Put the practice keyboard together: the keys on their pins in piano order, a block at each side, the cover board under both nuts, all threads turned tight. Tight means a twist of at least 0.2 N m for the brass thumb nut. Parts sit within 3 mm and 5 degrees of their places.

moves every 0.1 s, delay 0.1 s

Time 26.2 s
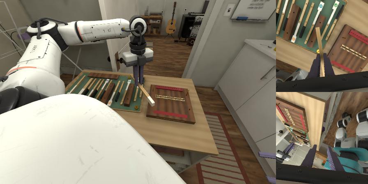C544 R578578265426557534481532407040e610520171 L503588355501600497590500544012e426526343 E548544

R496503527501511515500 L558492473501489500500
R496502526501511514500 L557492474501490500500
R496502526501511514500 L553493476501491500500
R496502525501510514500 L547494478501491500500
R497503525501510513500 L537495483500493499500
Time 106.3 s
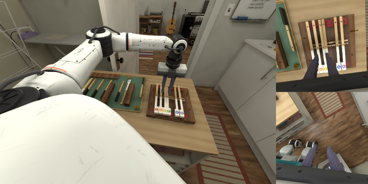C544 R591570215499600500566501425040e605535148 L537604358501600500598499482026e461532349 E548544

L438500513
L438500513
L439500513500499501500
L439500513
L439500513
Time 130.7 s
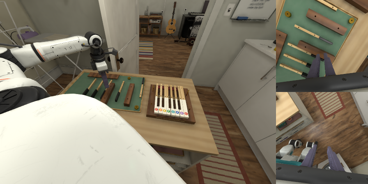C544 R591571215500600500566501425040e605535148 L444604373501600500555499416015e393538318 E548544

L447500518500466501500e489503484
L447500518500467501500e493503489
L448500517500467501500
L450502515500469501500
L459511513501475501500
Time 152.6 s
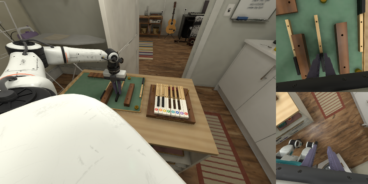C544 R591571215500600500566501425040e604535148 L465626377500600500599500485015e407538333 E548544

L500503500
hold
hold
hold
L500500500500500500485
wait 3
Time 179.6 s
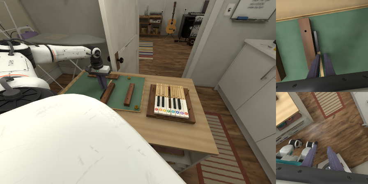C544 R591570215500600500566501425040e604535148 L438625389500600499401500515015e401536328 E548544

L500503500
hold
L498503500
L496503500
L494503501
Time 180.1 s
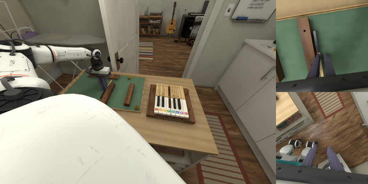C544 R591570215500600501566501425040e604535148 L438626389501600500401501515015e401536328 E548544

L492503501
L493503501
L494503500
hold
hold
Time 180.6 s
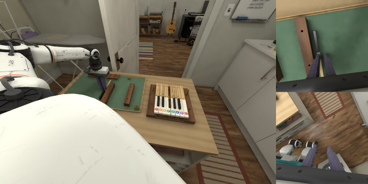C544 R591570215500600500566501425040e604535148 L436626390501600500401501515015e400536328 E548544

hold
L498502500
L497497500
L498492499
L501485495
L502481490
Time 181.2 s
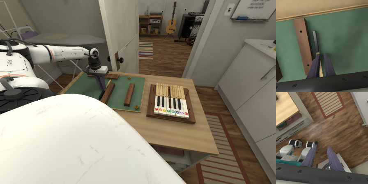C544 R591570215500600500566501425040e605535148 L435625390501600500401501515015e400535327 E548544

Re501500500 L504484485e490500489
L505490482e489500488
L503494485e492500491
L502497490
L501499496
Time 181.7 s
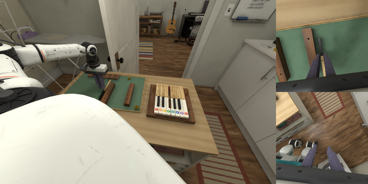C544 R591570215500600500566501425040e604535148 L437618382500600500401500515015e395535321 E548544

hold
hold
L500504500
L500508500
L500512500
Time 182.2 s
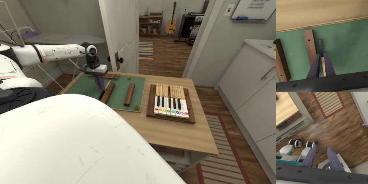C544 R591570215500600500566501425040e604535148 L437619381500600500401500515015e395535321 E548544

L500514501500501500500
L500513501
L500510500
L500507499
L501505500
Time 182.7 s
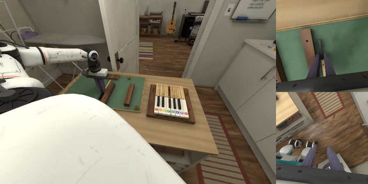C544 R591570215500600500566501425040e604535148 L437625381500600500401500516015e396535322 E548544

hold
hold
hold
L500500500500500500485
hold
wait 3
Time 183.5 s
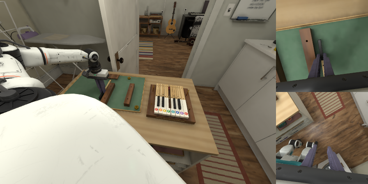C544 R591570215500600500566501425040e604535148 L437626381500600500401500516010e396535323 E548544

hold
L500496500
L500491500
L500480500
L500468500
L502459499
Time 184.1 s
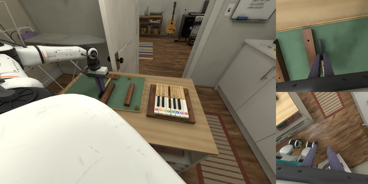C544 R591570215500600500566501425040e604535148 L437620381500600500401500516010e395535322 E548544

L506454498
L520461495
L541475491
L557488488
L563497487
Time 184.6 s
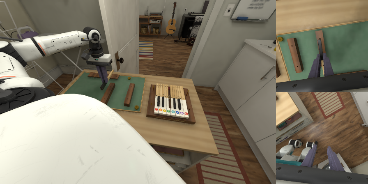C544 R591570215500600500566500425040e605535148 L450600378500600500401500516010e396534323 E548544

L564500486500501500500
L563500485
L564500486e538503527
L564500486
L564500486e546502524
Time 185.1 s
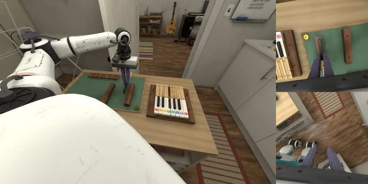C544 R591571215500600500566500425040e604535148 L486601370499600500401499517010e415538338 E548544

L564501486500501499500e549501520
L564499487
L563500486
L564500486
L564500486
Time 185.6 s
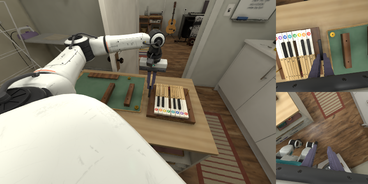C544 R591571215500600500566500425040e604535148 L521600362499600499402499518010e444538349 E548544

L560503486
L554510488501501499500
L539518492
L519525497
L505524500
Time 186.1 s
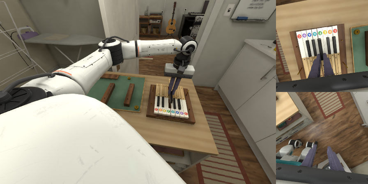C544 R591571215500600500566500425040e604535148 L549608355499600500402499519010e474542347 E548544

L500516501
L500508501
L499503500
hold
hold
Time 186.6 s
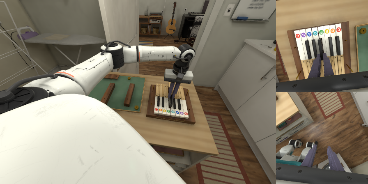C544 R591571215500600500566501425040e604535148 L549612355500600500402500519010e474544346 E548544

hold
L500501500
L500503500
L500505500
L500505500
L500505500
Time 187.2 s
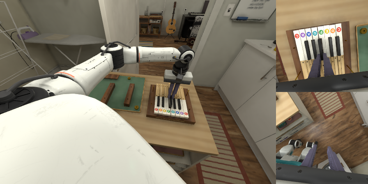C544 R591571215500600500566501425040e604535148 L549614355500600500402500519010e474544346 E548544

L501505500
L501505500
L500505500
L499505500
L499505500
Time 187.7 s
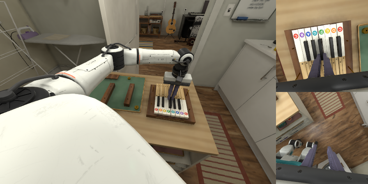C544 R591571215500600500566501425040e604535148 L549617355500600500402500519010e474546346 E548544

L500504500
L500504500
L500503500
hold
hold
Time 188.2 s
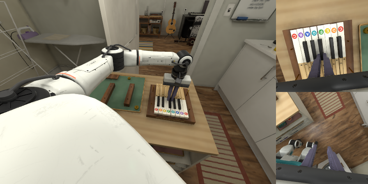C544 R591571215500600500566501425040e604535148 L549619355500600500402500519010e474546346 E548544

L500501500500500500510
L500501500500500500505
hold
hold
hold
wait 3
